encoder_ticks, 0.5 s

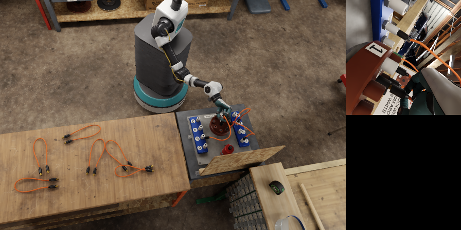R joints 60 16 72 -20 -45 -57, 741 -485 1013, 41 -89 -17, 91 42 0, 0, tips 18 43 105, 19 51 107, 7 46 64, -10 42 56, -22 41 51. Torso joints 203. Base. Camera 738 -1281 2387, -18 42 -89, 83 55 10
2726,2227,2866,1823,1538,1397,0,18,43,105,19,51,107,7,46,64,-10,42,56,-22,41,51,203,0,0,2048

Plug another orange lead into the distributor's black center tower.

2722,2224,2844,1822,1545,1406,0,24,70,80,27,24,81,7,46,63,-10,43,56,-22,42,51,202,0,0,2048
